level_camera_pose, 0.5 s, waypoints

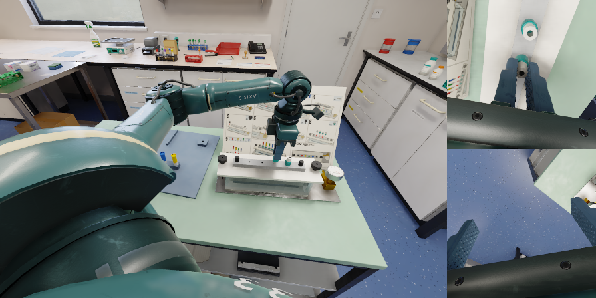R 356 72 71, 0 100 0, -68 0 74, 110. L 164 374 422, 0 100 0, -10 0 -100, 12. Base. Head 47 40. Camera 515, 0 64 77, 100 0 0
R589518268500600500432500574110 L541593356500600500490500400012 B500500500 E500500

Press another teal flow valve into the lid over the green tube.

L541595356500600500490500400000 E499500
